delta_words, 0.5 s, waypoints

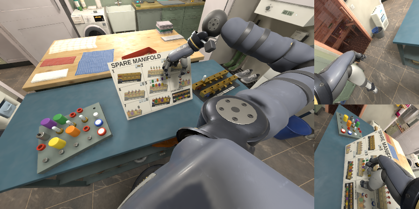R 81 307 414, 1 100 0, -99 1 14, 38, tips 15 20 124, 24 73 125, 6 74 125, -10 41 66, -21 39 60. L -568 287 -298, 0 100 0, 96 0 -27, 96, tips 15 12 123, 21 -106 124, 4 -106 125, -12 -107 122, -28 -104 102. Base. Head -45 52. Camera 526, 0 79 61, 100 0 0

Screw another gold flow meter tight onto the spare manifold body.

R left 188 down 1 near 69 cw 1 open 1t500500500i501501500m500500500r500500499l500500500 L right 0
